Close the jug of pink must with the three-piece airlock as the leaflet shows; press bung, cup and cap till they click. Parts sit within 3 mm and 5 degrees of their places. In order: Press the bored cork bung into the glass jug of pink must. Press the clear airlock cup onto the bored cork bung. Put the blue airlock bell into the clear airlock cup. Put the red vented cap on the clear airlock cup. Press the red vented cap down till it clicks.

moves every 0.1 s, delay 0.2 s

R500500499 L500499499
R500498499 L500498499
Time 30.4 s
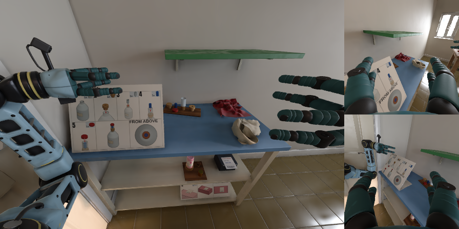C532 R551520294420510559557485581112t519434631i519566631m481566631r481434631e607588248 L455520333579507561561494421112t519566631i519434631m481434631r481566631e415592298 E519532

R500494499e500494500 L500494499e500494500
R500487499e500488500 L500487498e501488500
R500480498e500480499 L500480498e501481499
R500473498e500474500 L500473498e500474500
R500467498e501468502 L500467499e498468501
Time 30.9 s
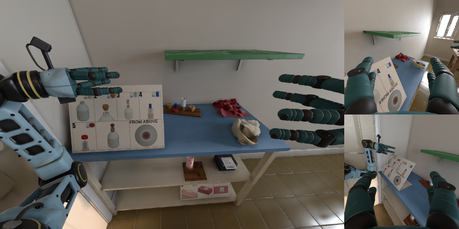C532 R551520294420511558557485581112t519434631i519566631m481566631r481434631e607587248 L455520333579507561561494421112t519566631i519434631m481434631r481566631e415591298 E519532

R500464499e501466503 L500464499e497465502
R500467499e501468502 L500466499e498467501
R500470499e500471501 L500470499e500471500
R500471499e500472500 L500471499e500473500
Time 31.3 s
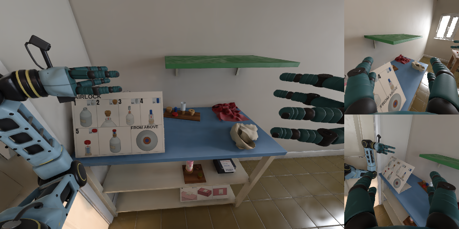C532 R551519294420511558557484581112t519434631i519566631m481566631r481434631e607585248 L455519333579507561561494421112t519566631i519434631m481434631r481566631e414589299 E519532

R500471499e500472500 L500471499e500473500
R500471499e500472500 L500471499e500472500
R500471498e500472500 L500471498e500472500
R500473498e499474499 L500473498e501474500
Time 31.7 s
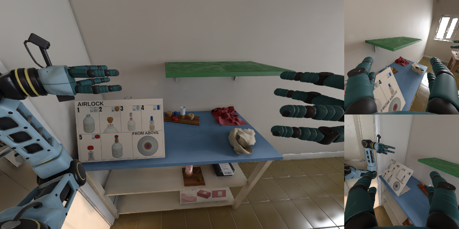C532 R551518294420511558557485581112t519434631i519566631m481566631r481434631e608585248 L455518333579507561561494421112t519566631i519434631m481434631r481566631e414589299 E519532

R500472498e500473500 L500472498e501473500
R500473499e499474500 L500472499e501473500
R500472499e500473500 L500472499e500472500
R500473499e499474500 L500473499e500473500
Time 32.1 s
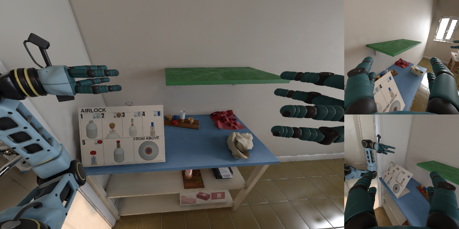C532 R551518294420511559557485581112t519434631i519566631m481566631r481434631e608585248 L455519333579507561561494421112t519566631i519434631m481434631r481566631e414589299 E519532

R500473499e500474500 L500473499e501474500
R501473499e500474500 L500473499e501474500
R501476499e499476498 L500475499e502476499
R500481498e498481497 L500480498e504481497
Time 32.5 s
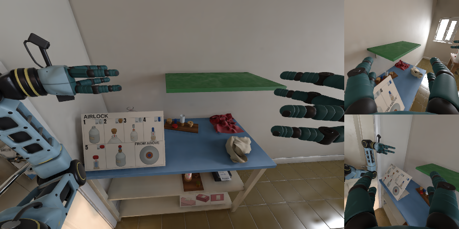C532 R550518294420511558557485581112t519434631i519566631m481566631r481434631e608585248 L455519333579507561561494421112t519566631i519434631m481434631r481566631e414589299 E519532

R500488498
L501494498
hold
hold
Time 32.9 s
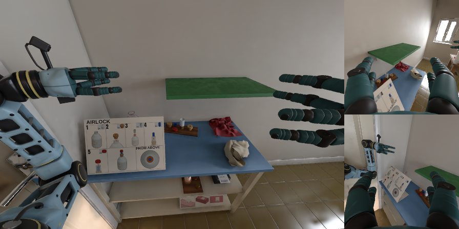C532 R551520294420510559557485581112t519434631i519566631m481566631r481434631e607588248 L455520333579507561561494421112t519566631i519434631m481434631r481566631e416592298 E519532

hold
hold
B501499500
B504496497
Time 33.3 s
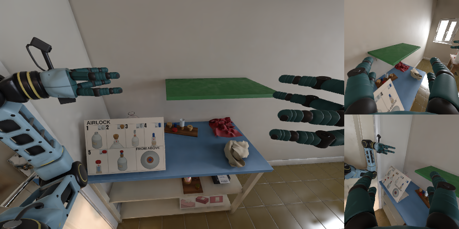C532 R551520294420511558557485581112t519434631i519566631m481566631r481434631e607588248 L455520333579507561561494421112t519566631i519434631m481434631r481566631e415592298 E519532

B510490493
B518482487
B526474482
B532467478
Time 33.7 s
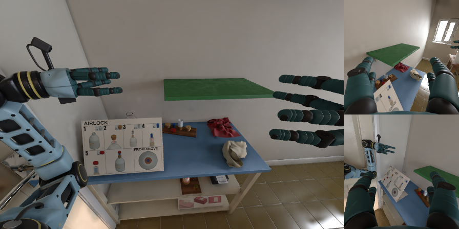C532 R551520295420511559557484581112t519434631i519566631m481566631r481434631e609588248 L456520333579507561561494421112t519566631i519434631m481434631r481566631e417592299 E519532

B537461474
L501499499 B541456471
B545453468
B548450466
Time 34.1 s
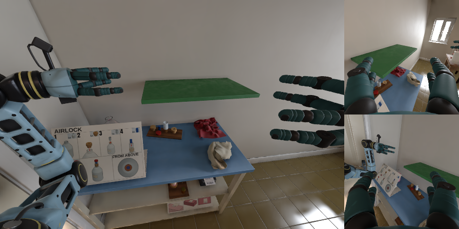C532 R551520294420511559557485581112t519434631i519566631m481566631r481434631e608588248 L456520333579507561561494421112t519566631i519434631m481434631r481566631e416592298 E519532

B550448465
B550447465
B549448465
B547449466
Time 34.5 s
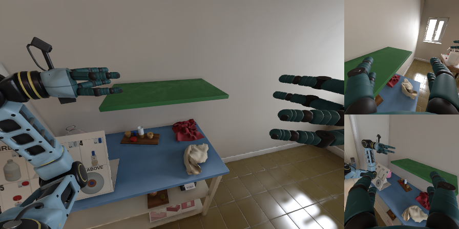C532 R551520294420511559557485581112t519434631i519566631m481566631r481434631e607588247 L455520333579507561561494421112t519566631i519434631m481434631r481566631e415592298 E519532

B545453468
B541457471
B536463474
B530468478
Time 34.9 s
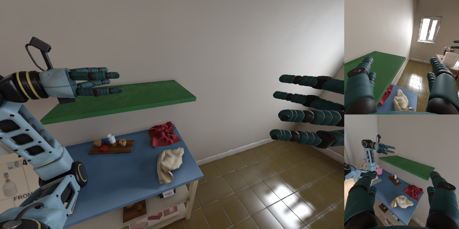C532 R550520294420510558557485581112t519434631i519566631m481566631r481434631e606588247 L455520333579507561561495421112t519566631i519434631m481434631r481566631e414592298 E519532

B524475483
B517482488
B510490493
hold
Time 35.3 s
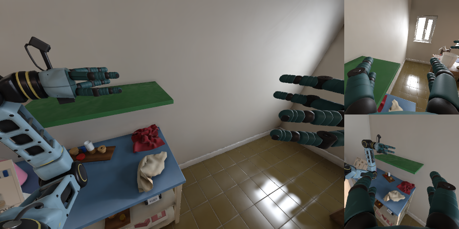C532 R550520294420510558557485581112t519434631i519566631m481566631r481434631e606588247 L455520332579507561561495421112t519566631i519434631m481434631r481566631e414592298 E519532

hold
hold
hold
hold
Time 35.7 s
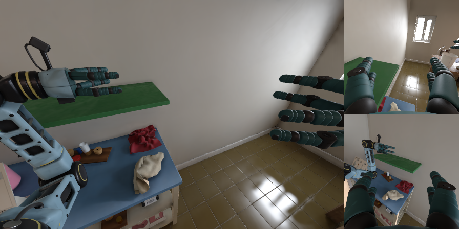C532 R551520294420511558557484581112t519434631i519566631m481566631r481434631e608588248 L455520333579507561561494421112t519566631i519434631m481434631r481566631e416592298 E519532

hold
hold
R499499498
hold
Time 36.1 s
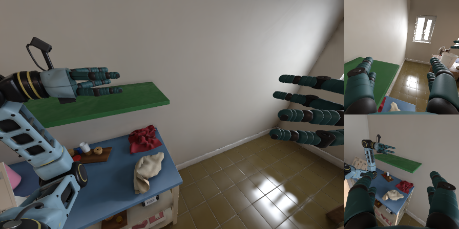C532 R551520294420510558557485581112t519434631i519566631m481566631r481434631e607588248 L455520333579507561561494421112t519566631i519434631m481434631r481566631e415592298 E519532

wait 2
E506500
E526498
E557496
E591494
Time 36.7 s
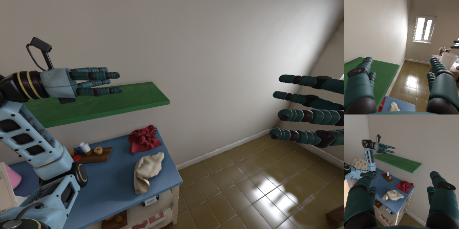C532 R551520294420511559558485580112t519434631i519566631m481566631r481434631e607588247 L456520333580507560560494420112t519566631i519434631m481434631r481566631e416592299 E519532

E621492
E640491
E646490
E638491
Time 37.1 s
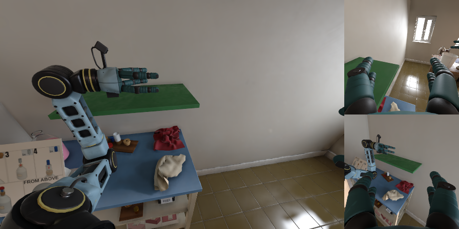C531 R572521271447511584583485554112t519434631i519566631m481566631r481434631e607589207 L498521342596507527527494404112t519566631i519434631m481434631r481566631e448593325 E540531

E617492
E585494
hold
hold
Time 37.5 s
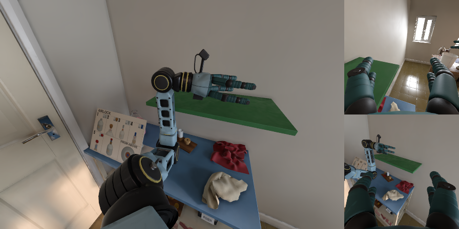C528 R585521226500511599599485502112t519434631i519566631m481566631r481434631e581589153 L560522326596507472472494404112t519566631i519434631m481434631r481566631e508594337 E572529

hold
hold
hold
hold
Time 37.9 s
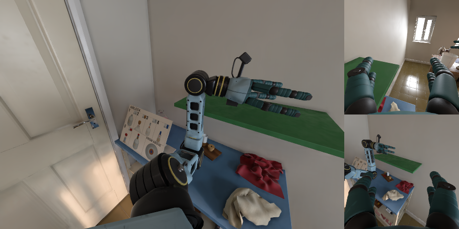C528 R585522216511511599598485490112t519434631i519566631m481566631r481434631e572590144 L571522318592507461461494408112t519566631i519434631m481434631r481566631e522594336 E579528

hold
L511502494500499500500t500490500i500510500m500510500r500490500
L525506487500498500500t500488500i500512500m500512500r500488500
L542510479500497500500t500489500i500511500m500511500r500489500
L552513472500496499500t500489500i500511500m500511500r500489500
L558515466500495499500t500489500i500511500m500511500r500489500
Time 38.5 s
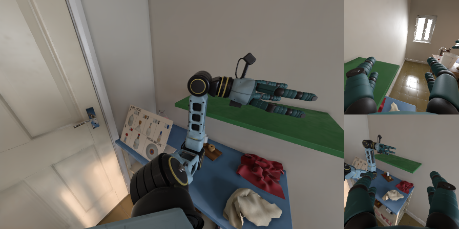C528 R585522216512511599598485490112t519434631i519566631m481566631r481434631e572590144 L576523316592507462462494408096t519556631i519443631m481443631r481557631e522595334 E579528

L559517461499494499500t500489500i500511500m500511500r500489500
L557519457499493499500t500489500i500511500m500511500r500489500
L554521453499491499500t500496500i500509500m500509500r500491500e519509478
L549525450499489500500t500496500i500504500m500504500r500496500
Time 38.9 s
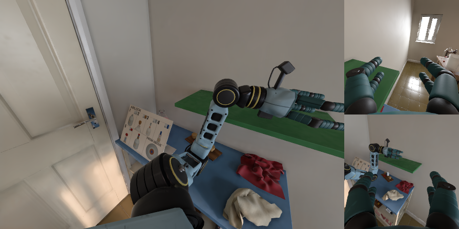C528 R584522216512511599598485490112t519434631i519566631m481566631r481434631e572590144 L595528305594507467467494406071t519543631i519455631m481455631r481545631e526598330 E579528

L543529446499488501500t500499500i500500499m500500499r500500499
L534534445498486501500t500493499i500509499m500509499r500491499
L526538447498484502500t500500499i500501500m500501500r500499500
L516541456498482502500t500493499i500512499m500512499r500488499
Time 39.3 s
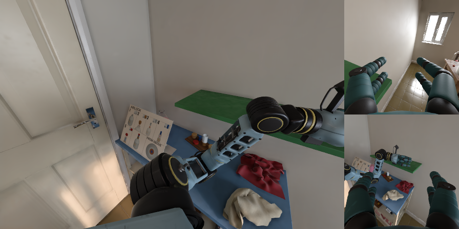C528 R584522216512511599598485490112t519434631i519566631m481566631r481434631e572589144 L612536290597508478479493403061t519538631i519461631m481461631r481539631e532601321 E579528

L509543466498481503500t500502500i500498500m500498500r500502500
L502546481497480504500
L497548494497480505500e487520479
L492552509496478506500e479520487
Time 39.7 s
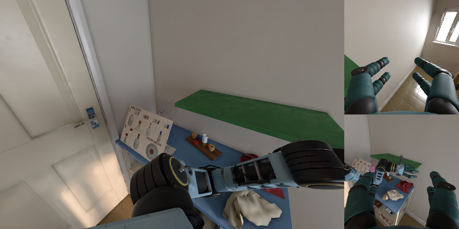C528 R584522216512511599598485490112t519434631i519566631m481566631r481434631e572589144 L618550277599511498499490401051t519534631i519467631m481467631r481533631e534607310 E579528

L488553521496477507500e475519493
L485553532496476508500e472518497
L483551540496476508500e472515500
L481547546496475508500e473513502
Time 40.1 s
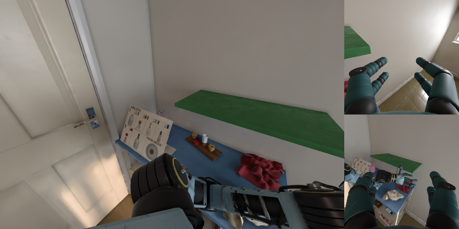C528 R584522216511510599598485490112t519434631i519566631m481566631r481434631e571590144 L616567280596517521524486404057t519537631i519463631m481463631r481537631e526614307 E579528

L480543551495475508500e475510503
L479540555495475509500e477508504
L478537557495475509500e479506504
L477534560495475508500e482504505
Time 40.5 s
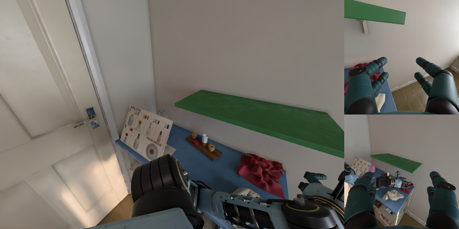C528 R584522216511510599598485490112t519434631i519566631m481566631r481434631e572590144 L610583295585527544549485414057t519537631i519463631m481463631r481537631e517618308 E579528

L477532561495475508500e484503505
L476530563495475508500
L476529564494475508500e488506493
L476528566494475507500e490506491
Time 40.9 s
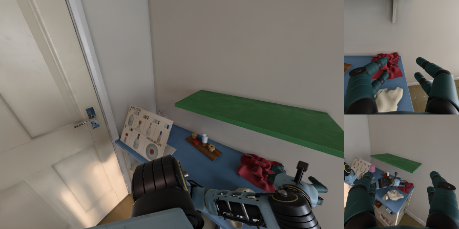C528 R584522216511510599598485490112t519434631i519566631m481566631r481434631e572590144 L603594314568537563572486432057t519537631i519463631m481463631r481537631e510619309 E579528

L476526566494475507500e494504494
L475524567494476506500e499502494
L475523568494476506500e503502493
L475521569494477506500
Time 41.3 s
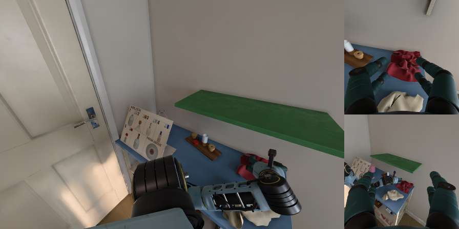C528 R584522216512510599598485490112t519434631i519566631m481566631r481434631e572590144 L595604336546546576588488454057t519537631i519463631m481463631r481537631e507621307 E579528

L475519569494477506500
L475517569493478505500
L474515569493478504500e513490517
L473514570493479504500e513487521
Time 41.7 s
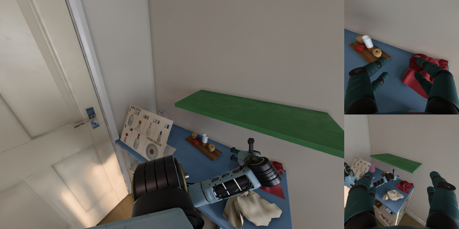C528 R584522216512510599598485490112t519434631i519566631m481566631r481434631e572590144 L587611358522554582597492479057t519537631i519463631m481463631r481537631e510620307 E579528

L473513569494480504500e514485523
L473515567494481504500e514484522
L475517562494483503500e514484521
L479520551495486502500e510487518
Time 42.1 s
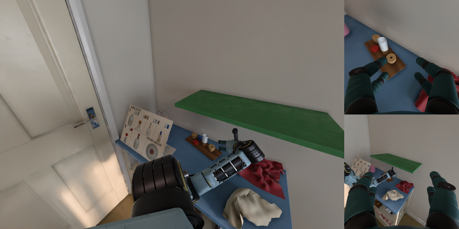C528 R584522216512510599598485490112t519434631i519566631m481566631r481434631e571590144 L578616380500560580600497503057t519537631i519463631m481463631r481537631e514616314 E579528

L484521539497491501500
L490516523498495500500
hold
hold
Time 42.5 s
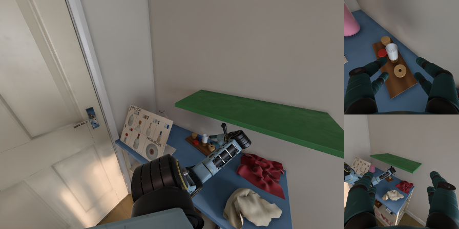C528 R584522216512511599598485490112t519434631i519566631m481566631r481434631e572590144 L571623396486564576598500518057t519537631i519463631m481463631r481537631e516613318 E579528

hold
hold
hold
hold
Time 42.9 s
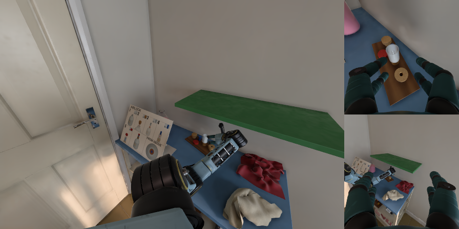C528 R584522216512511599598485490112t519434631i519566631m481566631r481434631e572590144 L571624398486564575598500519057t519537631i519463631m481463631r481537631e516612319 E579528

hold
L499498500
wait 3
L499507499500497500500
L499516499500495500500
L499525500500493500500
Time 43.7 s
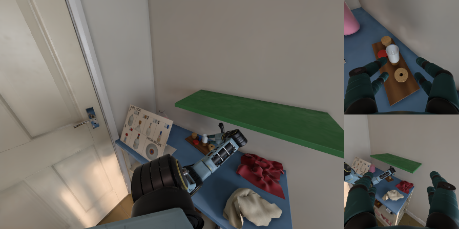C528 R584522216512511599598485490112t519434631i519566631m481566631r481434631e572590144 L571624398486564575598500519057t519537631i519463631m481463631r481537631e517612319 E579528

L499529502500493500500
L498528505
L497525507
L497519507
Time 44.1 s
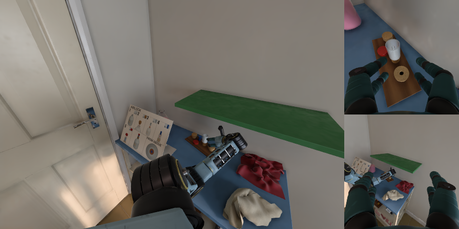C528 R584522216512511599598485490112t519434631i519566631m481566631r481434631e572590144 L570632399480564574597500526057t519537631i519463631m481463631r481537631e518612317 E579528

L497515506500500500500
hold
L498504501
hold
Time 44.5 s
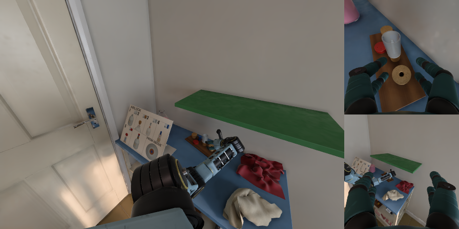C528 R584522216512511599598485490112t519434631i519566631m481566631r481434631e572590144 L570638401479564574596500527057t519537631i519463631m481463631r481537631e519612318 E579528

hold
hold
Lt500488500i500512500m500512500r500488500
hold
L500498500t500492500i500508500m500508500r500492500
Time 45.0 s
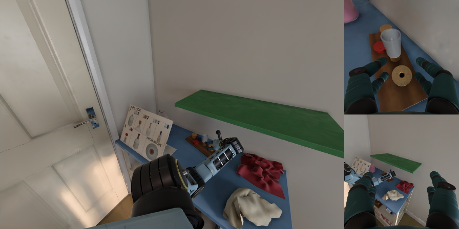C528 R584522216512511599598485490112t519434631i519566631m481566631r481434631e572590144 L570639401479564574596500527057t519536631i519463631m481463631r481537631e518612317 E579528

Lt500493499i500512498m500512498r500488498
Lt500486495i500524492m500525492r500475492
L499499499t500477491i500534484m500537483r500463483
Lt500485493i500524488m500534485r500466485
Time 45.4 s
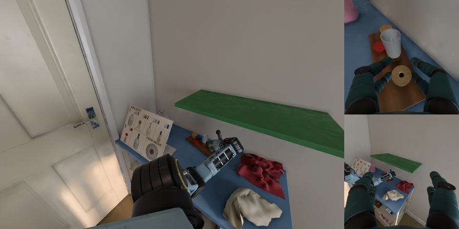C528 R584522216512511599598485490112t519434631i519566631m481566631r481434631e572590144 L570639401479564574596500527030t519523630i519477630m481473631r481527631e519612318 E579528

Lt500511505i500483506m500503500r500497500
Lm500504500
Lr500496500
Lt500505501m500506500r500494500
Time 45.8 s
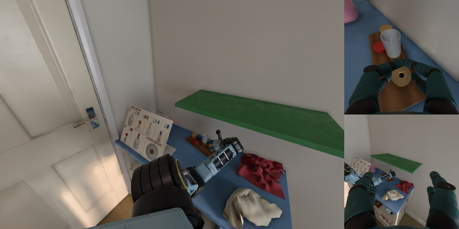C528 R584522216512511599598485490112t519434631i519566631m481566631r481434631e572590144 L570639401479564574596500527009t519516628i519491626m481473631r481527631e518612318 E579528

Lm500507499r500493499
Lm500508499r500492499
hold
Lm500509498r500491498
Lm500510498r500490498
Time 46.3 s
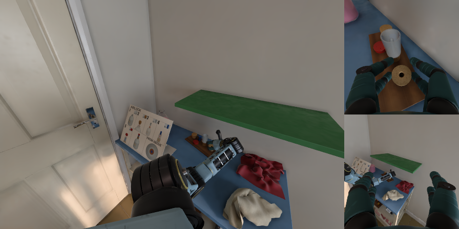C528 R584522216512511599598485490112t519434631i519566631m481566631r481434631e572590144 L570639401479564574596500527031t519524631i519476631m481473632r481528632e518612317 E579528

L498494499
L497485498500502500500m500511497r500489497
L492477495499506500500r500488497
L484472491497513500500m500512497e472510501
L476472487496519500500m500513497r500487497e459513499
L470473485496523500500e451513498
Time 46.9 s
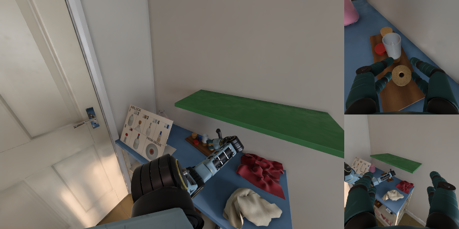C528 R584522216511511599598485490112t519434631i519566631m481566631r481434631e571590144 L568634400482565574597500524031t519524631i519476631m481473632r481527632e515614317 E579528

L468476484496525500500m500514496r500486496
L467478485496525500500
L468480485496525500500m500515496r500485496
L467480485496525499500m500516496
